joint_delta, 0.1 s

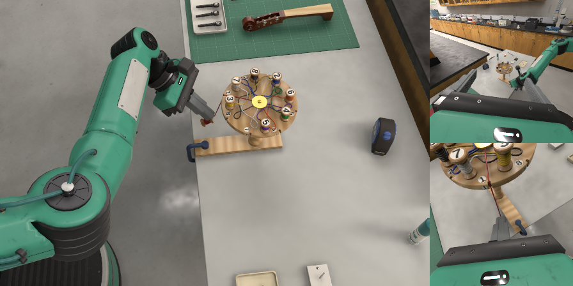R joints 75 -12 -101 67 -141 89 109, 648 152 80, 61 -26 -75, -39 -92 0, 0. L joints 18 58 22 107 -68 76 -46, 543 432 428, 56 -78 -29, -83 -53 -18, 110. Torso joints 671. Camera 626 -370 857, 3 50 -87, 99 -11 -2

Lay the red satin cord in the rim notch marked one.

R499503498480498481487500
